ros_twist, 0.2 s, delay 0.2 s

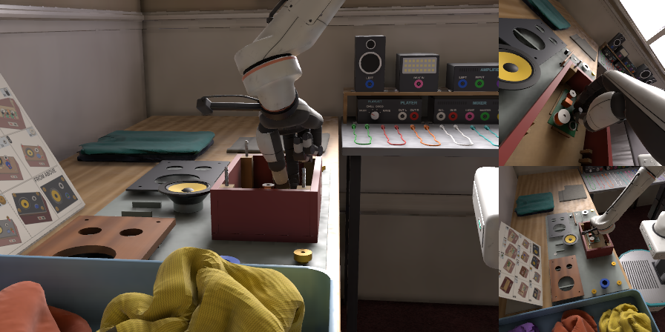R 514 -48 52, -10 -16 -98, 14 -98 15, 5, tips 21 52 176, 34 80 179, 8 78 178, -14 61 80, -31 60 72. Base. Camera 257 999 347, 29 -93 -23, -96 -29 -2

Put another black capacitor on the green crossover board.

twist: {linear: {x: 0.000, y: 0.000, z: 0.000}, angular: {x: 0.00, y: 0.00, z: 0.00}}
gripper: {position: 0.013}
thumb: {thumb_x: -0.001, thumb_y: -0.015, thumb_z: 0.000}
index: {index_x: 0.003, index_y: 0.014, index_z: 0.001}
middle: {middle_x: 0.000, middle_y: 0.014, middle_z: -0.001}
ring: {ring_x: 0.000, ring_y: 0.000, ring_z: 0.000}
little: {little_x: 0.000, little_y: 0.000, little_z: 0.000}
cmd_vel: {linear: {x: 0.000, y: 0.000}, angular: {z: 0.00}}
